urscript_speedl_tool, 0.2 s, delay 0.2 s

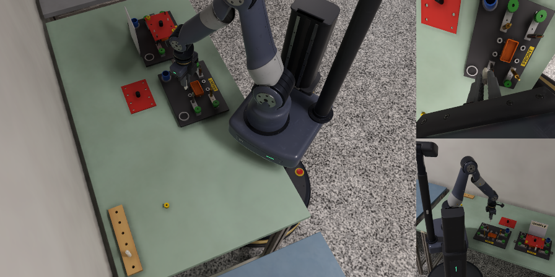R -91 1156 908, -1 100 0, 56 1 83, 11. Base. Camera 2134, 0 87 50, 100 1 0

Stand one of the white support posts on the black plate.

speedl(in_tool([0.012, 0.021, 0.136, 0.01, 0.02, 0.01]), a=5)
rq_move(239)
set_base([0.000, 0.000, 0.00])
